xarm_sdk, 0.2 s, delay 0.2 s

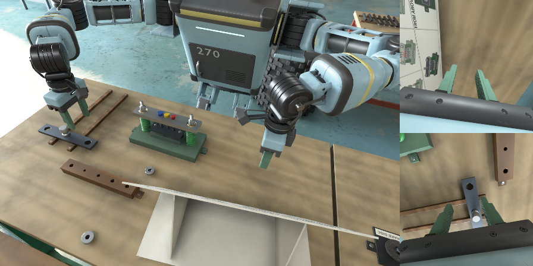R 548 -333 116, 0 0 -100, 100 1 0, 56. L 494 250 132, 0 0 -100, -100 0 0, 38. Base. Camera 931 205 617, -67 -22 -71, -35 94 4
right.set_servo_cartesian([547.7, -332.5, 116.5, -179.9, -0.1, 90.5])
right.set_gripper_position(431)
left.set_servo_cartesian([493.5, 250.3, 132.5, -179.9, 0.1, -90.1])
left.set_gripper_position(293)
base.move(0.0, 0.0, 0.0)

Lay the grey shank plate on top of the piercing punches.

right.set_servo_cartesian([560.3, -406.5, 82.9, -180.2, 0.0, 90.5])
left.set_servo_cartesian([493.5, 250.3, 132.6, -179.9, 0.1, -90.1])
base.move(0.2, -0.1, 0.0)
